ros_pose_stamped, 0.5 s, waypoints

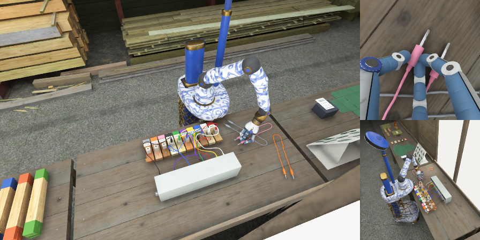R 420 148 14, 15 -47 -87, -98 -18 -7, 8, tips 0 -25 147, 8 2 148, -3 1 145. Base. Camera 962 -458 1092, -61 18 -77, 31 95 -3
pose: {position: {x: 0.4199, y: 0.1481, z: 0.0136}, orientation: {x: 0.739, y: -0.625, z: 0.213, w: 0.135}}
gripper: {position: 0.0080}
thumb: {thumb_x: 0.0000, thumb_y: -0.0245, thumb_z: 0.1472}
index: {index_x: 0.0078, index_y: 0.0021, index_z: 0.1481}
middle: {middle_x: -0.0032, middle_y: 0.0013, middle_z: 0.1454}
base: {forward: 0.0000, left: 0.0000, turn_left: 0.000}

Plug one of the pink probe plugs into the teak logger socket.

pose: {position: {x: 0.4192, y: 0.1462, z: 0.0276}, orientation: {x: 0.740, y: -0.624, z: 0.207, w: 0.142}}
gripper: {position: 0.0167}
thumb: {thumb_x: 0.0000, thumb_y: -0.0023, thumb_z: 0.1367}
index: {index_x: -0.0217, index_y: -0.0123, index_z: 0.1255}
middle: {middle_x: 0.0198, middle_y: -0.0114, middle_z: 0.1268}
base: {forward: 0.0000, left: 0.0002, turn_left: 0.000}
